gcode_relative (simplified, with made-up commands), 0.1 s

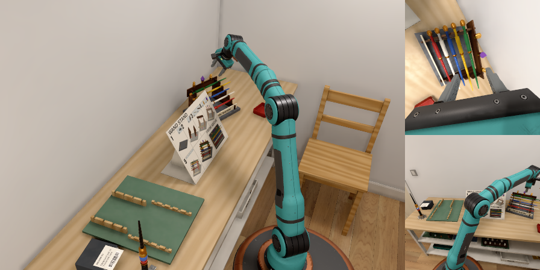R 725 -613 1051, 47 -17 -87, 82 -29 50, 59. Camera -17 1121 2004, 34 -72 -60, -90 -44 2

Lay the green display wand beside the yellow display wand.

M2
